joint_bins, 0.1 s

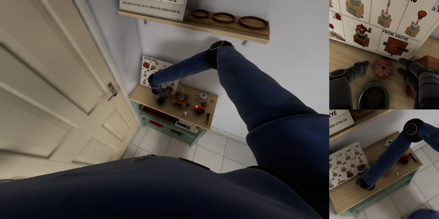R joints 81 -2 -126 79 -60 -39 -92, 835 108 68, 58 -15 -80, -7 -99 13, 72, tips 0 -48 177, 15 47 178, -15 46 178. Torso joints 931. Base. Camera 126 8 931, 51 7 -86, 13 -99 0

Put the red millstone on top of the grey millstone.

128 128 128 127 129 128 127 121 128 128 128 128 128 128 128 128 128 128 128 128 128
